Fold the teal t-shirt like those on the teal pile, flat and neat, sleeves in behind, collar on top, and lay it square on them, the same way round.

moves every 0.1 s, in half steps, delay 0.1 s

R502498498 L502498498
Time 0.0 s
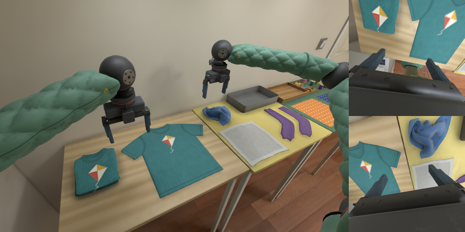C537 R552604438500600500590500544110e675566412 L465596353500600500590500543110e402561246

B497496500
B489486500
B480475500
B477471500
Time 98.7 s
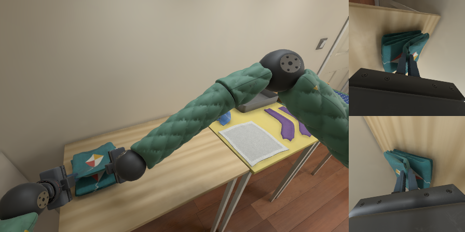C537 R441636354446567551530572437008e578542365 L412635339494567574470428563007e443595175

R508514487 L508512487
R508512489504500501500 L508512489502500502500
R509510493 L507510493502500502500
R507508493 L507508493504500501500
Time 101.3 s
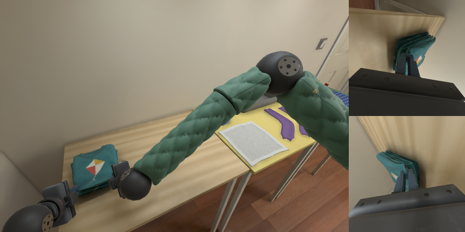C537 R444642346445564553529574440009e576542362 L415642332493564576471425560007e445600167

hold
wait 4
R502498500
hold
hold
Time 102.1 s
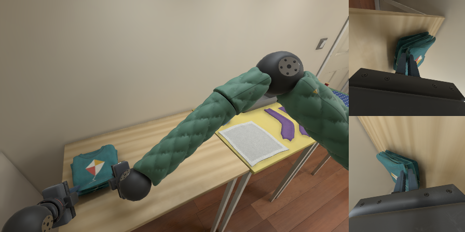C537 R444642346445564553529574440009e575542361 L415642332493564576471425560007e446600166

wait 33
R502494500500500500511 L502494500498500500513
R502490500500500500521 L502492500498500500523
R505490497498500500500 L505490497
R510494489496500499500 L508492489498500500500e499496504
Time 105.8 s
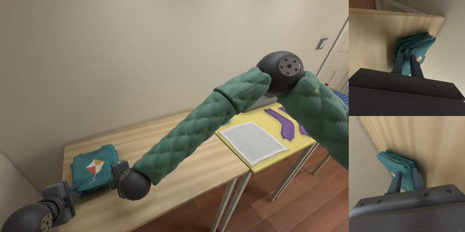C537 R444642346445565553529574440030e576542361 L415641332494565576471426561029e445600167

R513496482494500497500 L513494480494500497500e503492496
R516494474492500497500 L518494475490500496500e503496492
R517492468489500494500 L519492469487500494500
R518490464485500491500 L520488467485500493500
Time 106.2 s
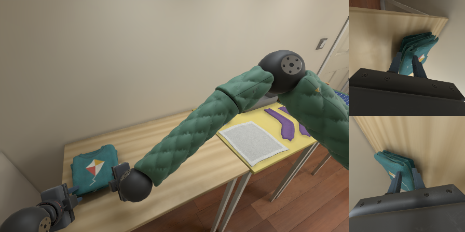C537 R446641342446568549531570436030e577542362 L417641327495569572469430564030e447599164

R520486467479500491500 L519482469481500491500
R519478471477500490503 L517478470477500490500
R521476485481500491500 L513480482481500493500
R523480496487500492500 L508482491487500494503
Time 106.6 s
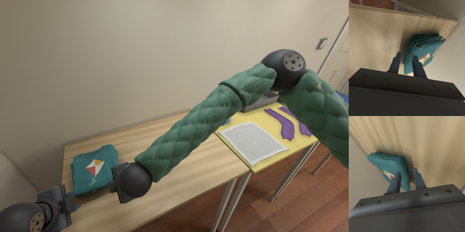C537 R450638335452579539536558427033e580542366 L420637321499579562465442573030e447597163

R526482504491502492500 L505484497490500496500
R530482505491502492503e509506518 L505484497490500498505
R533478507489502494500e515506523 L507482497490498496500
R535476510489500494500e518508527 L509480497490498496500
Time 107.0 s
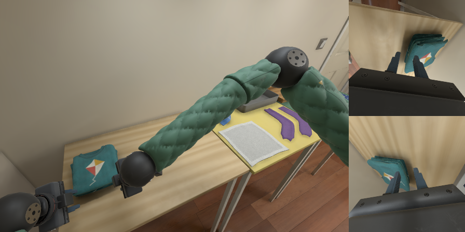C537 R455634336457584533538550422036e584541370 L421635320502583556463449578035e447595165

R538478514489500492500 L509480497488500498500
R542480517489502492504 L506480499488500498503
R545480520487502492500 L506482499488498496500
R547480520487500492500 L509482497488498496500
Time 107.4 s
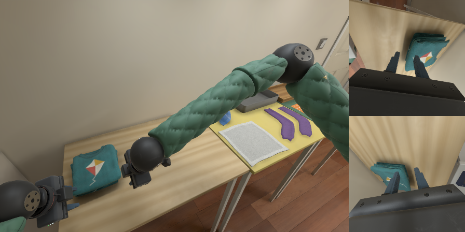C537 R463630339461588526539541418040e592541377 L422631319503587549461456581038e446591169

R551480523489498490500 L509480497488500496500
R555480525494494489503 L508478499488500496503
R560480530496490487500e537510532 L508480499488504500500
R563480535496488487500e541510533 L510480500488510502500
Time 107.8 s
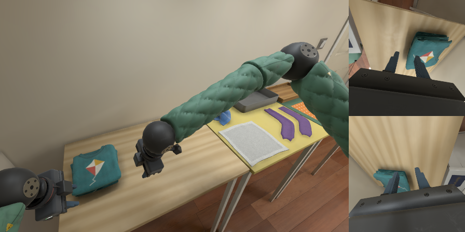C537 R474627344467593519545533417043e602542385 L423628319506591541460465585041e446588172

R566482539498488488500e545512536 L510480502487514504500
R570480544498490489503e549514536 L510480502489516504503
R571482546498490489500e553516537 L512482502489516504500
R573482549498488488500e553518535 L514482502489516506500
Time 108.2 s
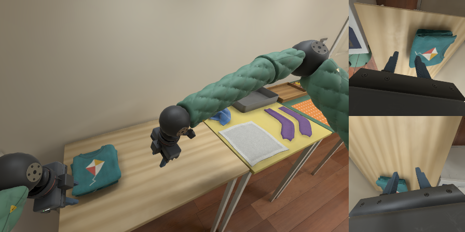C537 R489623353474596514554527420046e615542392 L425624319507594532470471591044e445584177

R578482553498488488500e559518536 L513480504489516506500
R578484555498490488500e559518534 L514482502491516505503
R581484560498490488500e563520535 L515482505491516505500
R581486560498490489503e565522533 L516484503489514504500
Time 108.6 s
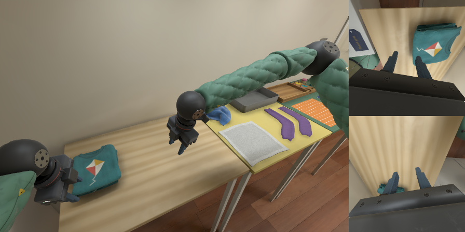C537 R505620364482598511563520425046e631544400 L427621320506597524483477596047e445581182

R579486560498490489500e564520529 L515484505489514504500
R581488562498490489500e563522525 L515484505491514505500
R581488562498490489500e563524523 L515484505491514505500
R581488562498490489500e562524520 L515486505491514505503
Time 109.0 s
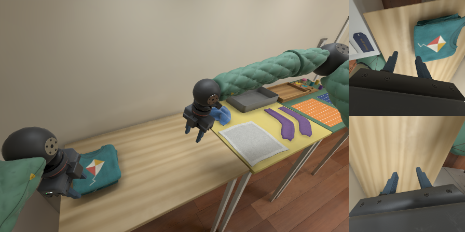C537 R523618378488599508570514430049e648547406 L430618321505599516494484599047e445577187

R575490559498492489500e556522517 L515486507491512505500
R573490559500492490500e554522515 L513486504491512505500
R572490556499492492500e553522513 L513486504493510503500
R567492551499494494500e547524512 L513488504493510503500
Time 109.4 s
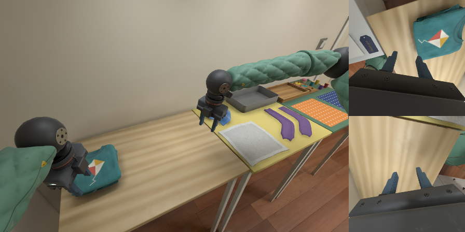C537 R539616391495600506576507435049e664551409 L433616322503600509504491599050e445574191

R541494531499496496500e523516508 L510492502
hold
R502498498
hold
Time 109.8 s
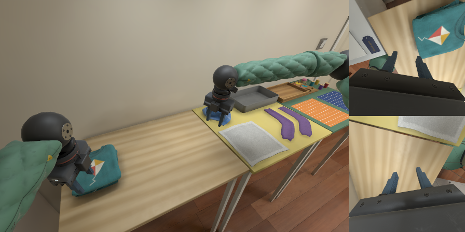C537 R546615396497600505577505437049e673553410 L434615323503600507507493599050e445573193

hold
hold
R515490509500496500507 L514488502500504502506
R524484516500492498516 L522480504498508502514
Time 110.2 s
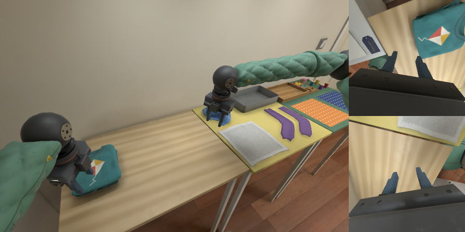C537 R546615396498600505578505437049e673553410 L434615323503600507508493599050e445573193

R533478522498490500500 L528474505498510502500
R539476523498488500514 L532472503498512502523e503484521
R544474528498486498500 L536470504498514502500e505482521
R546470530498484498511 L540466505498516502511e504482525
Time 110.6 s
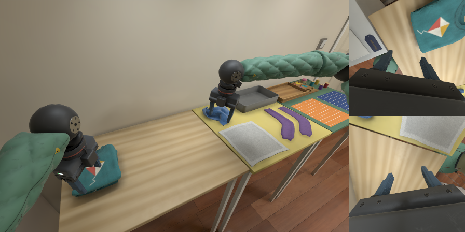C537 R553611401498600504583504444075e680555411 L440610324502600505516495599074e446570195

R548470530498484500500 L540464505498516502500
R550468530498484500510e535510500 L540464505496516501511
R551468533498484498500 L542464505496516501500
R547470532498484498509 L540466505498516502508
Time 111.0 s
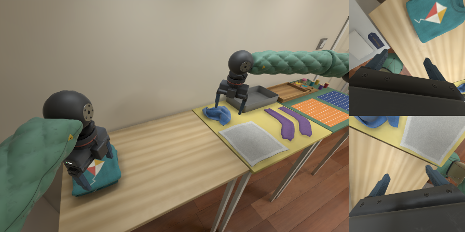C537 R563605408499600502589502454095e690558410 L448603325501600502528497596096e447566197

R544474530498486498500 L536468504498514502500
R540476525498488498506 L532472503498512502506
R535478520500488500500 L528474503498512500500
R528482517500492500500e511502498 L522480502498510500500
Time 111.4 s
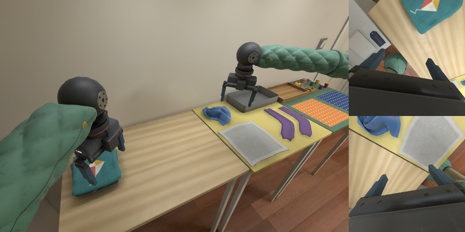C537 R573600414500600500593500464110e697561410 L456597326500600501538499592110e448562200

R515488509500496500500 L514488500
R504492501
L499498496500500500500
R500498498
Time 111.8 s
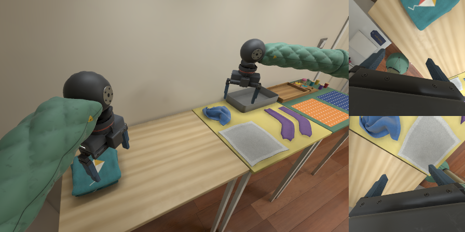C537 R575598416499600500594501467110e701561409 L458595326500600500541500591110e449561201

hold
L502496498
hold
R501498496
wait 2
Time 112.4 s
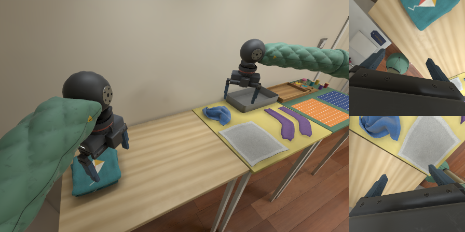C537 R575598416500600500594500467110e701561409 L458595326500600500541500591110e449561201

hold
hold
hold
hold
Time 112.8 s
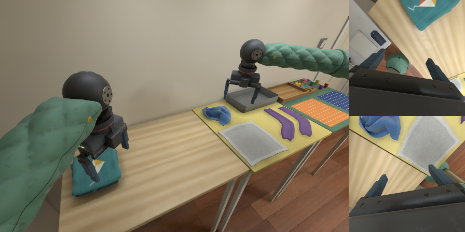C537 R575598416500600500594500467110e701561409 L458595326500600500541500591110e449561201

hold
hold
hold
hold
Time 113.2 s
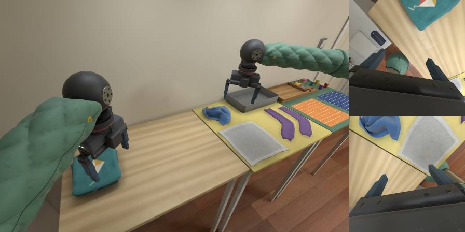C537 R575598416500600500594500467110e701561409 L458595326500600500541500591110e449561201

done
